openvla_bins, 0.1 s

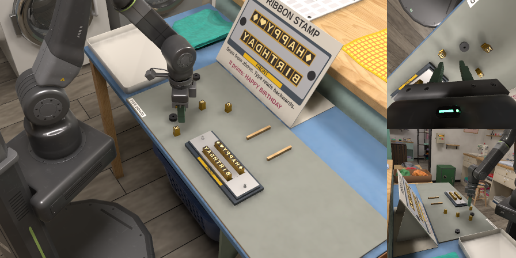R -35 -48 1425, 1 70 72, 3 -72 70, 38. Base. Camera 1072, -1 -69 -72

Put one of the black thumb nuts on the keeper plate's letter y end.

121 122 134 128 118 119 89 128 128 128
